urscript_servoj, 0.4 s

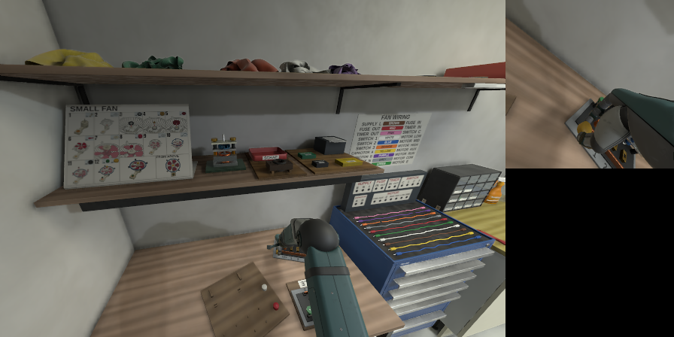R joints 2 53 88 2 0, 719 -4 80, 0 0 -100, 100 -3 0, 9, tips 15 30 123, 16 64 125, 7 44 65. Torso joints 703. Base. Camera 33 169 872, 92 -4 -39, -4 -100 0
servoj([0.0294, 0.9268, 1.5363, 0.0340, 0.0023])
rq_move(231)
set_thumb([0.015, 0.030, 0.123])
set_index([0.016, 0.064, 0.125])
set_middle([0.007, 0.044, 0.065])
set_torso([0.703])
set_base([0.000, 0.000, 0.0000])

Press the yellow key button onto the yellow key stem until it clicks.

servoj([0.1370, 1.0210, 1.2397, 0.2396, 0.0021])
rq_move(255)
set_thumb([0.016, 0.043, 0.120])
set_index([0.017, 0.052, 0.121])
set_middle([0.007, 0.045, 0.062])
